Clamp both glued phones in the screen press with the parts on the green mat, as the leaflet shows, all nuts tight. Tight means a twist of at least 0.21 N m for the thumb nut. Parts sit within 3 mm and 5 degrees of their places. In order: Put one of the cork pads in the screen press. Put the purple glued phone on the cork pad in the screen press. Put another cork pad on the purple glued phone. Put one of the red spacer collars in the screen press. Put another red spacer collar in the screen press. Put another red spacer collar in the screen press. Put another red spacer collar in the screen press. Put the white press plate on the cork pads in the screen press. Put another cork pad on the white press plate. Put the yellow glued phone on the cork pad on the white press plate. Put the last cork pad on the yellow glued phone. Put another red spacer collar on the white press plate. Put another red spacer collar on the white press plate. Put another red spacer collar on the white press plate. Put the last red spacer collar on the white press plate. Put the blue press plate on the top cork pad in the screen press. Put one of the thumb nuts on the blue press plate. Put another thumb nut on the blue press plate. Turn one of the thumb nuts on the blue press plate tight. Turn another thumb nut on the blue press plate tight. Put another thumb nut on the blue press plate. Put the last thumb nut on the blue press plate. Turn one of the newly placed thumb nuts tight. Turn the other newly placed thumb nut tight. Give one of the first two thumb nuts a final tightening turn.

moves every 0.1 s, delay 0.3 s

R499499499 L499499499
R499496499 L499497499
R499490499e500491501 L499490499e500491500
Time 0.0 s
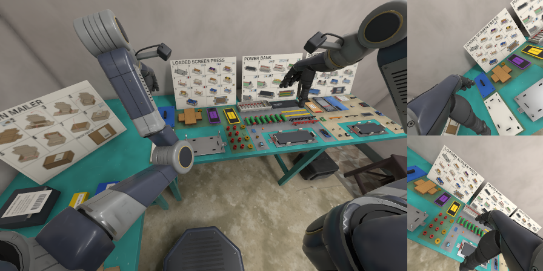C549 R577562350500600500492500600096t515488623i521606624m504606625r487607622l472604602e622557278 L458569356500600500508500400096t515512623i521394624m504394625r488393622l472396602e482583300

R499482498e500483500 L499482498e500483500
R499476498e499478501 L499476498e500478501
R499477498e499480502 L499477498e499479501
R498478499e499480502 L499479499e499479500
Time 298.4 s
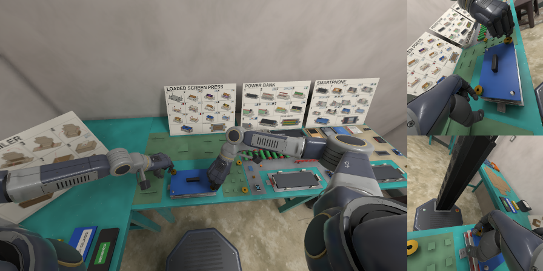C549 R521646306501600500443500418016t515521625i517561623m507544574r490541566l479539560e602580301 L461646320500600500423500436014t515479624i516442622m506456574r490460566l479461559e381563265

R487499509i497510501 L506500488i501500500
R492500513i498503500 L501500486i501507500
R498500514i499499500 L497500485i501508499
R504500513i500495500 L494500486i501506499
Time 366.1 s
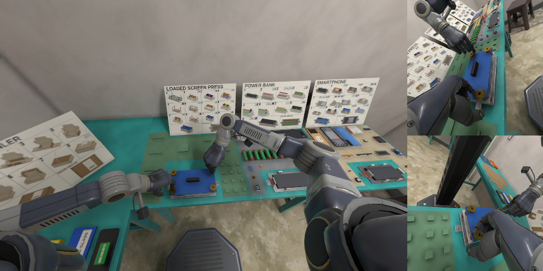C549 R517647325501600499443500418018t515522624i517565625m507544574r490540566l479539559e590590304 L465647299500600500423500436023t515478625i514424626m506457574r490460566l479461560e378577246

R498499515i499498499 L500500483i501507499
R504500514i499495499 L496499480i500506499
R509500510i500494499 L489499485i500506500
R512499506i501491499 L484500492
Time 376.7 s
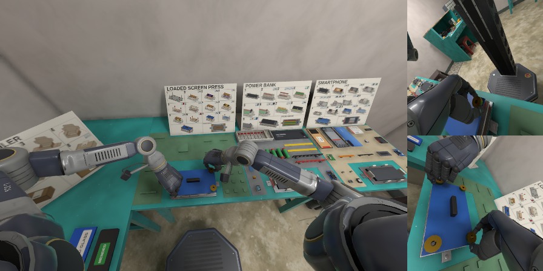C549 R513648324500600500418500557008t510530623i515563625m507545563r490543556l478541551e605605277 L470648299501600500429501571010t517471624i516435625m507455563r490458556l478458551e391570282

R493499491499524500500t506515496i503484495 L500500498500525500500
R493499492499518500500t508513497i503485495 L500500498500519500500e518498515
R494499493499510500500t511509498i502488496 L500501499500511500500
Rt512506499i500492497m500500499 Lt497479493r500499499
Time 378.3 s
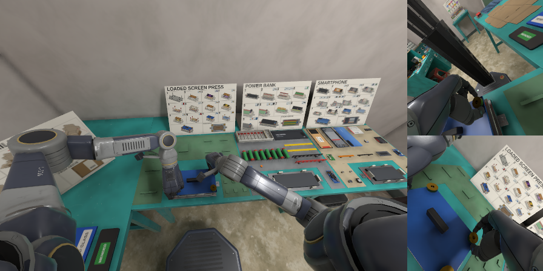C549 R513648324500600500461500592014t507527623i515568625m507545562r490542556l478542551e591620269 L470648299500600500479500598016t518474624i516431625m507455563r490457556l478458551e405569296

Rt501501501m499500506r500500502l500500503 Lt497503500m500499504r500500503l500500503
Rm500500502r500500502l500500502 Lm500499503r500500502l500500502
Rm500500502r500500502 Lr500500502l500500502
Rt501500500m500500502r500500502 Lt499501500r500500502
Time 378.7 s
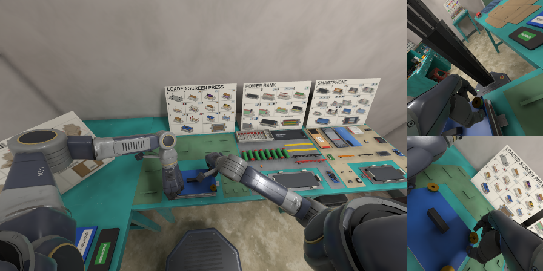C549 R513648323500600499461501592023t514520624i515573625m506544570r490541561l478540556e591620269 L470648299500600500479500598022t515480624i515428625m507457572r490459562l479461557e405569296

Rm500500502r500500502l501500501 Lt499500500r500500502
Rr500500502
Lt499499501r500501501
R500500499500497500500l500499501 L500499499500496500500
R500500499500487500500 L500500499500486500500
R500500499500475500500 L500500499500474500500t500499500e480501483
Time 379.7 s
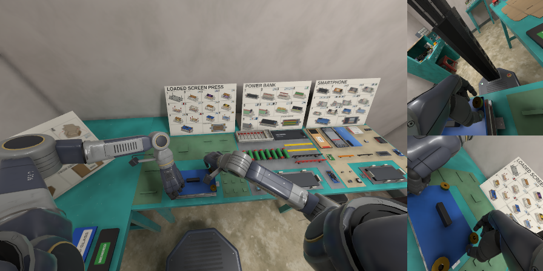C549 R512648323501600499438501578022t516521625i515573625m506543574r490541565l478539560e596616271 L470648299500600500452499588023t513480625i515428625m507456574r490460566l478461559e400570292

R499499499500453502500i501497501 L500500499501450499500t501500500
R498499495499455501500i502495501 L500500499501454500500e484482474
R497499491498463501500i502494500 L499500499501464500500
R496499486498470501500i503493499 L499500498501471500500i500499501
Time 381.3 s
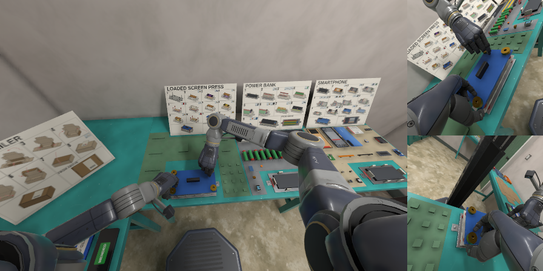C549 R512647324500600499478499403021t515521625i515572626m506544574r490541566l478539560e580587311 L470647299501600500458501409021t515478625i515428626m507456574r490460566l478461559e389603237

R502501499501497500500t500505500i501493500 L501501498500496500500t499495500i500506500
Rt501505499i501494499 Lt500493498i501509498m499500499r500500499
Rt501512496i502488496m500500498r500500498l501501498 L500501499499501501500t503485495i503517494m500500497r500500497l501500498
R501502500500506500500t502520493i503481493m500500497r500500497e504499499 L500501499499506501500t503481494i503520493
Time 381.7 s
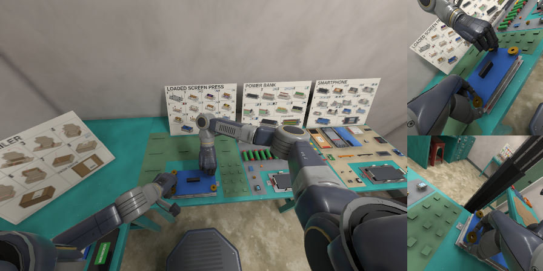C549 R512647324500600499508499400014t515527625i515567626m506543574r490541566l478539560e571584315 L470647299500600501468501405014t515473625i515432626m507456574r490460566l478461559e394608236

R501501500500513500500t502521493i503480493m500500497l501501497 L500501498500512500500t503481494i503520493m500500497r500500497l501500497
R501501499501521500500t503521493i503480493m500500497r500500497 L501501498500520500500t502479493i503521493m500500497r500500497
R500501499501527500500t505521493m500500497r500500497l500500498 L501502497499528501500m500500497r500500497l500500498
R501501500501530500500t507521493m500500497l500500498e525508488 L501502498499531500500i504521492m500500497r500500497l500500498
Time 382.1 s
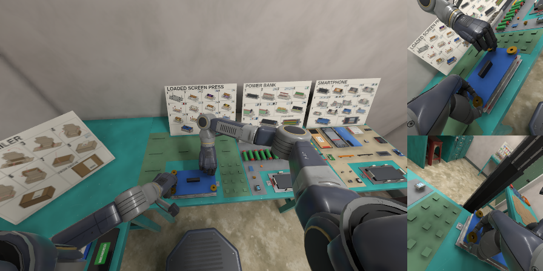C549 R513648324500600499503499400010t513529624i516565625m506544572r490541563l479540558e572584315 L470648299500600500463501407011t515471624i515435625m507456572r490460563l479461557e393607236

R502501499500532500500m500500497r500500497l500500498 L501502498499531500500
R502500499500532500500 L501502497499531500500m500500497r500499497l500499498
R503500499501532500500t511521494i502483494m500500497r500501497l500501498e527509482 L501501497499532500500e496436548
R503500499501530500500 L501501497500530500500t498481494m500500497l500499498
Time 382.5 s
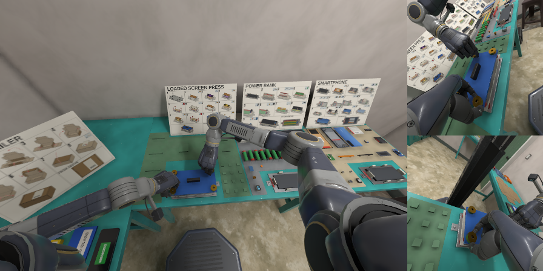C549 R512648324500600499463500407008t510530623i516563624m506544568r490541560l479540555e580587311 L470648299500600500429500429010t518470624i515435625m507456568r490460560l479460555e383591244

R503500499500528500500t515520494m500500497r500501498l500501498 L500501498500527501500
R503500499500528500500t511518494i502482493m500501498r500501498l500501498e521507481 L500501499500527501500m500499497r499499499l500499498e507494517
R504500496500530499500t510518495i503482494m500501498 L500501499500529501500
R504500495500531499500t510515496i502484495r500501499 L501501497500531500500t494482494i504522493
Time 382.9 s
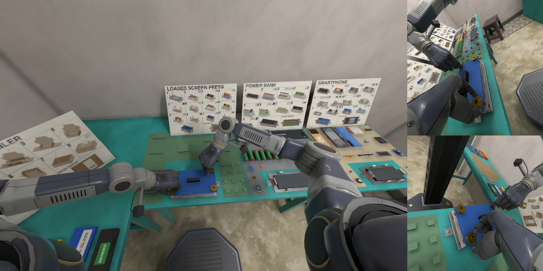C549 R512648324500600500426500432005t506532623i516562624m506544565r490541558l478541553e591591303 L470648299501600500405501467009t519469624i515435625m507456565r490459558l479459552e380565263

R504500495500532500500 L501501497500532500500r500499499
R504500496500532500500t513510498i501488496e518504478 L501501497500532501500
R504500496499531500500t514506500i501492498 L501501498500533501500t492483494i504523492r500498499
R504500496499531499500t514502501i500495499 L501501501500532500500
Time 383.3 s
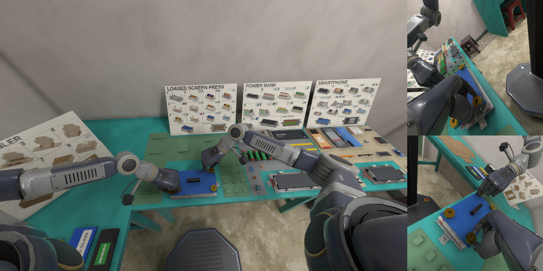C549 R512648324500600500404500471001t502536621i517560624m506545563r490542556l478542551e600594295 L471648299501600501400500510009t521469624i515434625m507455563r490459557l478458551e383567268

R503500496500532499500t514500502i499496499 L501501502500531500500e519504528
R503501495500532500500t514499502i499497499m500500501r500500501l501500501 L502500503501531500500
R502501494499531500500t513497502i500498499m500500503r500500502l501499502 L503500504502532500500e522497529
R501501493499531500500t513496503i500499500m500499504r500499503l501499503 L504499504501531500500t491485494e525497529
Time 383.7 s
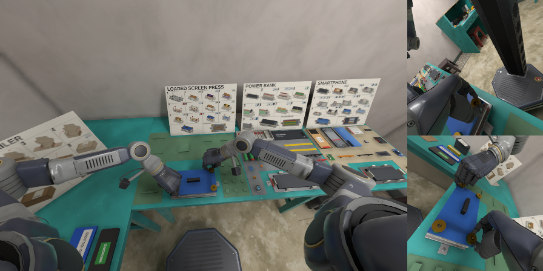C549 R513648325501600500402501517002t502536621i516561625m506545563r490543556l478542551e606597287 L470648298500600499416501554007t520468624i515437625m507455562r490457556l478458551e388572276

R500501493499532500500t513496502i500499500m500499505r500499504l500499503 L505499504501531500500t496484494i503518493e527498528
R499501496500532500500t508504500i500496499 L505499504501531499500e526498525
R500501499500532500500t503506499i501494499 L505499504501531499500e526497523
R500501499500529500500t501509498i501492498m500501500r499500500 L505499504501529499500t492490496i502516494e525497520
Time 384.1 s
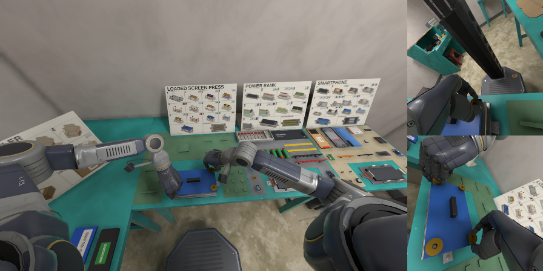C549 R513648324501600500420501560010t507529624i515564625m506544566r490542558l479541553e606603279 L469648298499600499450500587001t523463622i516440624m507455562r490457556l478458551e397571288

R501501499500522500500t502513497i502488497m500501498r499501498l501500498 L506499504501522499500t492498500i501512496
R502501499500514500500t503515496m500500497 L506499504501514500500t491503502i501508498
R502501499500507500500t505515496i502487496m500500497r500501497 Lt491506503i501505499
Ri501486496m500500497l500501498 L507499503501502499500t490510504i500503500
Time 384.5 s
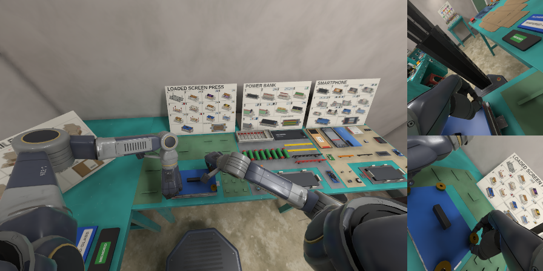C549 R513648324501600500453501588011t507528624i516565626m507544568r490541560l478541555e598615273 L469648298500600499492501600000t526453619i516443623m507455562r490457556l478458551e407570297

Rt506514497i501485496r500501498 Lt490512504i500501500m500500501
Rt506516496i501484495m500501498r500501498 Lt490513504i500499500m500501502r500501501l500500501
R501500500t503509498i501491498m500501500r500500499 Lt491514505m500500502r500501502
Rt501501500i501499500m500500501r500499501l500499501 L507498503t490519505i499494500m500500502
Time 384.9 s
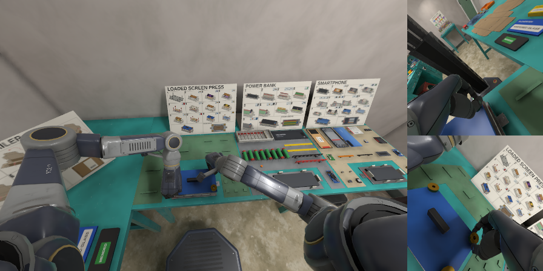C549 R513648324501600500461500592010t505530623i516565626m507544564r490542557l478541552e594618272 L469648298499600499501501600000t526453619i516442624m507455562r490457556l478458551e410570299

R501499499t500499500i501502500 Lt490524506i499489501m500501507r500502506l500501504
Rt500498500i500503500r500500501 Lt490526505i499488501m500503507r500501504l501502507
Rt500496500i500503500 Lt488528505m499501507r500501507l501501504
Rt503493500i500506500m500499502r500500502l501500501 Lt486532505m499500505
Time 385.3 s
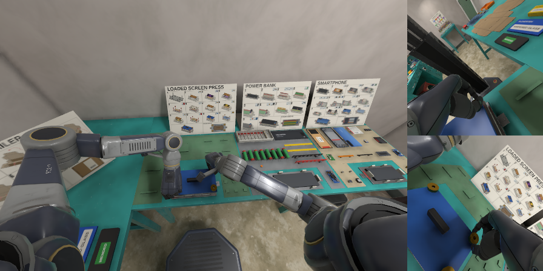C549 R513648324501600500461501592012t505529623i516566626m507545564r490542557l478541552e594618272 L469648298499600499501501600000t527454619i516438624m507455565r490458558l478459552e410570299

Rt506494501i499504500m500499505 Lt484535505m500500502r500501503l500500502
Rt508496501m500500506l501498503 L506500507t482538504m500499501r500500502l500500502
Rt507499501m500500506r500498504l501497503 Lt480541503r500500501
Rm500500505r500498504l501498503 Lt478543502m500499501l500501501
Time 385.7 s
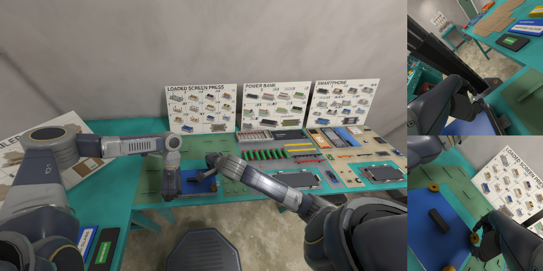C549 R513648324501600500461501592019t506523623i516571626m507544565r490542559l478541553e594618273 L469648298499600499501501600001t527459619i515428625m506457574r490459565l479460557e410570300

Rr500498504l500500502 Lt476543501
R504501502r500500502 Lt483520498
R503500501t501501500r500500502l500500501 Lt504487502l501500500
Rl500500502 Lt511478503
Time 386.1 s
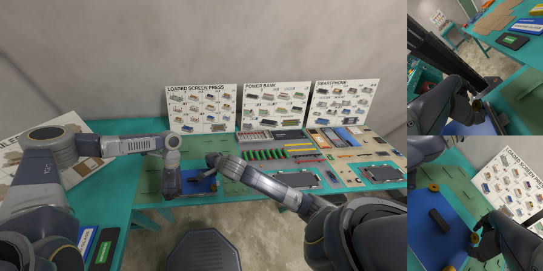C549 R513648324501600500461501592022t514521625i515572626m507543573r490540563l479538557e594618273 L470647299500600500500500600035t512492624i515428625m506456574r490460566l478461559e409569299

Rr500500502 Lt511481502
Lt506490500
Lt504493499
hold
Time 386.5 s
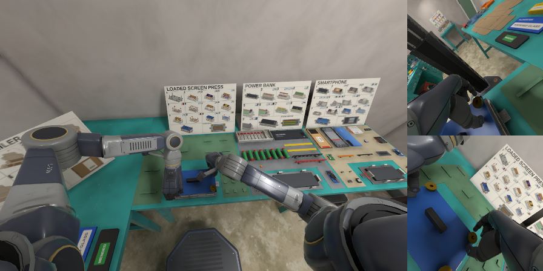C549 R513648324501600499461501592021t515521625i515572626m507543574r490540565l479538559e593618272 L470648299500600500501500600029t510486625i515428625m506456574r490460566l479461559e409570299

R501494499t500500499 L500500499500493500500
R501484499500499500500 L500500499500483500500t500501500
R503478498500495500500 L500500499500471500500t499501501e479502484
R507478498501490500500 L500500499500460500500t499502501
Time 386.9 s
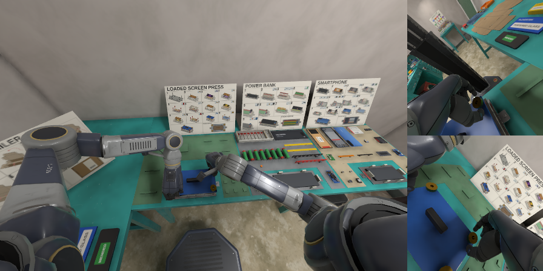C549 R513647324501600499461501592021t515521625i515572626m507543574r490540566l478538559e593618272 L470648299500600500499500600020t516477624i515428625m506456574r490460566l479461559e409569299

R511484498501486500500t500500501 L499500499500453500500e466505467
R513492497500483500500 L499500499500451500500t501500500e465502462
R514496497500482501500 L500500499500460499500t501494500i500509500
R514497498500482501500 L501500498500474499500i500510500
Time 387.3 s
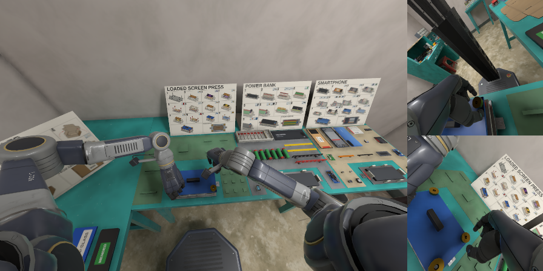C549 R515639324501600500452500588021t515521624i515572626m507543574r490540566l478538559e596615274 L470648299500600500452500587021t514478624i515428625m506456574r490460566l479461559e400571292

R515497498500482500500 L500500499500487500500i500505500
R515497498500482500500 Lt500495500i500504500
R514497498499482500500 L500501500t501494498i501506498m500500499r500500499
R514497498499482500500 L500501500501500500500t501487496i502515495m500500497r500500497l500500498e500498501
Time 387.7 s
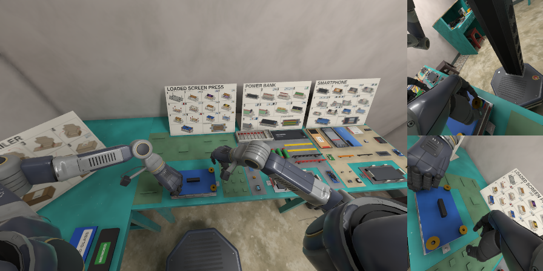C549 R521637323500600500430500571021t515521625i515572626m507543574r490540566l478538559e606608271 L470648299500600500415500552014t515474625i515435626m506456574r490460566l479461559e389572279

R514497498500482501500 L500501500501504500500t502479493i503522492e502499504
R514497497500481501500 L500501500500510500500t502479493m500500497r500500497l501500497e505499509
R514497497500481500500 L500501500500516500500t502479493i504521492m500500497r500500497
R514497497500482500500 L499501500501523500500m500500497r500500497l501499498
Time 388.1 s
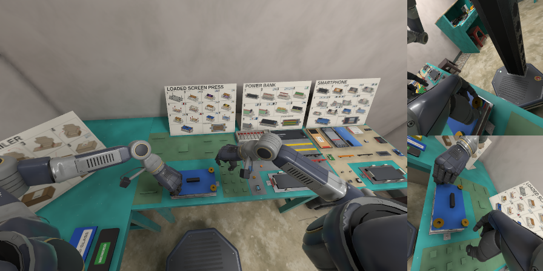C549 R528636322501600500413501549021t515521625i515572626m507543574r490540566l478538559e613600269 L470648299500600500414500551011t515472624i516436625m506456573r490460564l479461558e388571277

R513498497500482500500 L499501499501527500500t499479493m500500497r500500497l500500498e519499523
R513498497500483500500 L499500498500528501500m500500497r500500497l500500498
R511497498500486500500 L499500498500529501500t495480493m500500497l500500498
R507497498500489500500 L500500500501528500500t494480494i502521492m500500497r500499497l500499498
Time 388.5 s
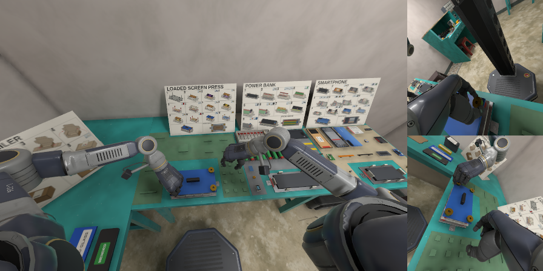C549 R534634321500600500403500523021t515521625i515572626m507543574r490540566l478538559e617595268 L470648299501600500431501572010t520471624i516436625m507456569r490460561l479460555e392572282

R504498498500493500500 L502500501500528500500e522496521
R503500499500496499500 L503500501500528500500t494482494m500500497l500499498
L503500501500524500500
L503500500500519499500t491484494i504521492m500499498r499499499l500499499e516497512
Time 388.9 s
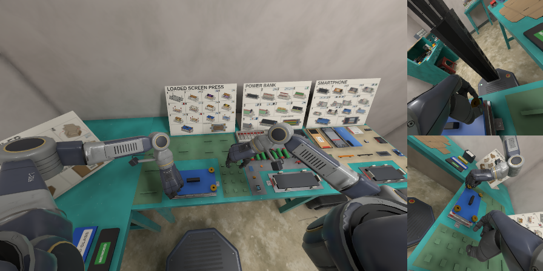C549 R538634321500600500400500503021t515521625i515572626m507543574r490540566l478538559e618593269 L470648299500600500466500594007t520469623i515438624m507456565r490459558l479460553e400571292

R501500499 L503500500501513499500
Lt489485494i504521492r500499499
L506499500500502499500
Lt489486495i502518493r500499499
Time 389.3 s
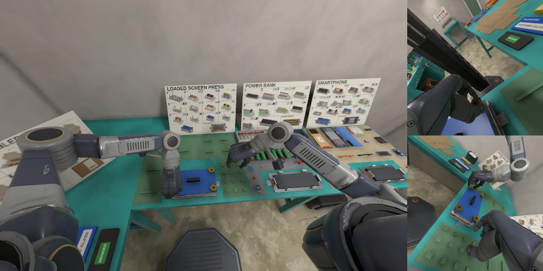C549 R539634321501600500400501500021t515521625i515572626m507543574r490540566l478538559e618593270 L469648299499600500497500600004t522467623i516440624m507455563r490458557l478459551e408570298

hold
Lt488488495
Lt488488496i502517494
R501499498 Lt488490496i502516494
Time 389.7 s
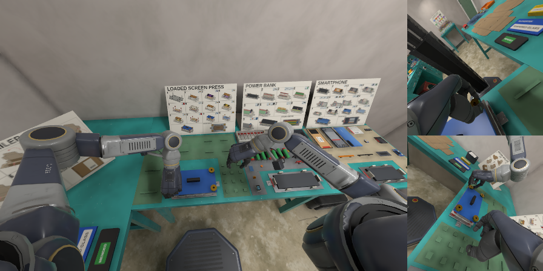C549 R539634321501600500400501501021t515521625i515572626m507543574r490540566l478538559e618593269 L469648299499600500500500600004t521466623i517440624m507455562r490458556l478458551e409569299

R501499497 Li502515495
Lt489491497i502513495
Lt489492497
Lt489493498i501511496
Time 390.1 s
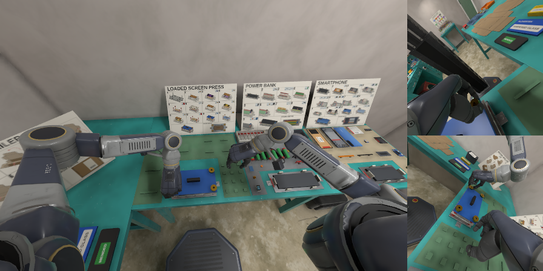C549 R539633320501600500400501501021t515521625i515572626m507543574r490540566l478538559e618593269 L469648299499600500500500600004t520467623i516440625m507455562r490457556l478458551e409569299

Lt493495498i501509497
Lt497498499i501504499
L507499500t500501500i500499500
Lt499502500i500498500
Lt498503500i500497500
Lt497504500i500497500
Lt494508501i499493500m500501505r500502503l500501501
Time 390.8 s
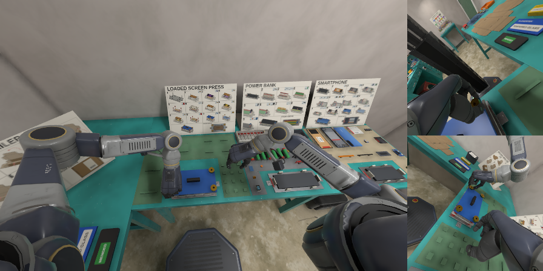C549 R539633320501600500400501501021t515521625i515572626m507543574r490540566l478538559e618593269 L469648299499600500500500600006t523468623i517439625m507455562r490457556l478458551e409569299

Lt493508501i498493500m500501506r500502506l501502505
Lt494507501i498494500m500500506r500501504l500501504
R498499499t500498500i500502500 L499498499t497502500i499498500m500500506r500499505l500501503
R492501500 L499490499t499500500m500500505r500500505l500500502
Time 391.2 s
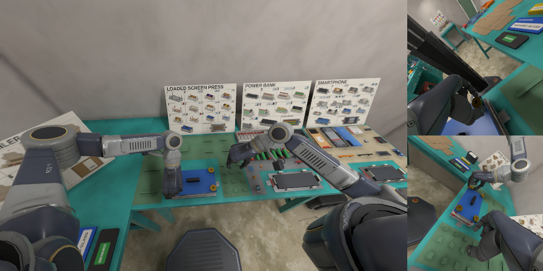C549 R539634320501600500400501501021t515521625i515572626m507543574r490540566l478538559e618593269 L470648299500600500501500600014t521473623i517433625m507455563r490458556l478459551e409569299

R484503501 L499481499500498500500m500501504r500501505
R472505503m500500501 L496478501500493500500l501500502
R461506504 L493481502500488500500e487488492
R456507504 L491488503500485500500m500500501l500500502
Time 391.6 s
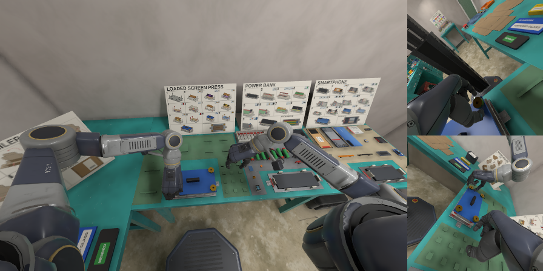C549 R537634320501600500400501501023t515520625i515574626m507543574r490540566l478538559e617593270 L470646299500600500501500600022t515479624i515427625m507456572r490459563l478460556e409568299

R457508505e477503531 L490494504500483500500
R468510503e482503521 L490497504500482500500
R483512500e489505509 L490498503500482500500
R494510499 L491498503500482500500l501501501
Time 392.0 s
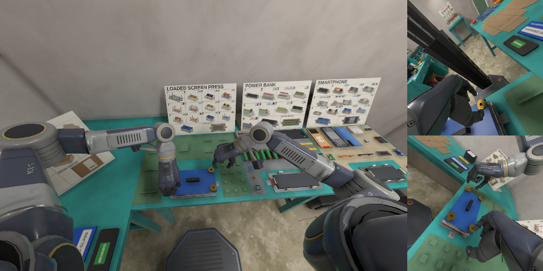C549 R522636322501600499400501500024t515520625i515574626m507543574r490540566l478538559e610595282 L468638300500600500484500599022t515479624i515427625m507457574r490460566l479460558e403564295

R499506499 L491498504500482500500
R500503499 L491498504501482500500
L490498504501482500500e485497482
L490498504500481500500e487497483
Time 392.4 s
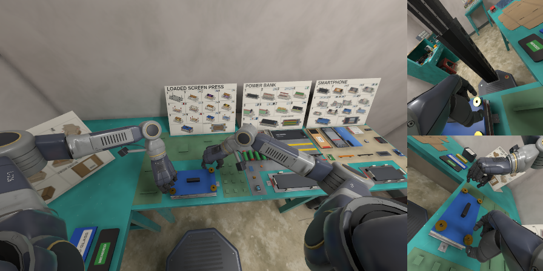C549 R513641323501600500400501501024t515520625i515574626m507543574r490540566l478538559e605597287 L463637302500600500458500591022t515479624i515427625m507457574r490460566l478461559e396564288

L490498504500481500500e487498482
L490498504500482500500
L491498504500482500500
L491497504500482499500
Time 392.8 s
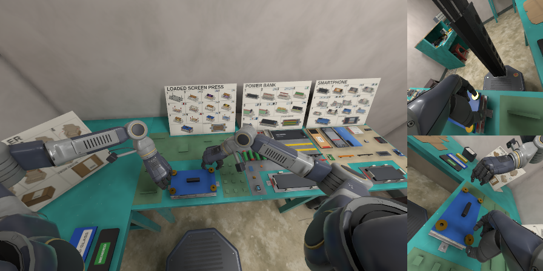C549 R513642323501600500400501501024t515520625i515574626m507543574r490540566l478538559e605597287 L459636305500600500434500575022t515479624i515427625m507457574r490460566l479461560e389563280

L490497503500482500500e490497481
L491498503500482500500e492496483
L491498504501482500500e492496482
L491498504501482500500
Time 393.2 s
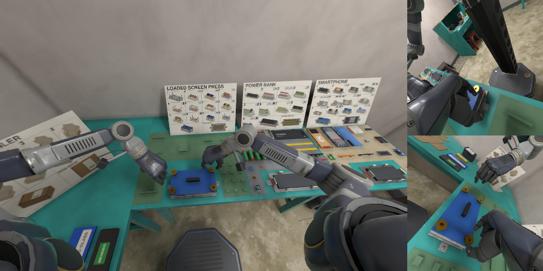C549 R513642323501600500400501501024t515520625i515574626m507543574r490540566l478538559e605597287 L455635307500600500415500553022t515479624i515427625m507457574r490460566l479461560e384563271

L490498504500482500500
L490498504500482500500
L491498504500482500500e495496484
L491497504500482500500e496495485
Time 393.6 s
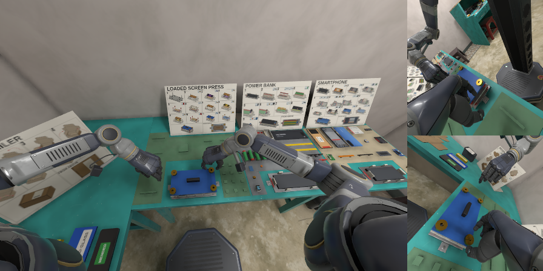C549 R513642323501600500400501501024t515520625i515574626m507543574r490540566l478538559e605597287 L451635309500600500404500528022t515479624i515427625m507457574r490460566l479461560e380562263

L491497503500483500500e496494485
L494498502500487500500
L496499502501491500500
L497499501501494500500
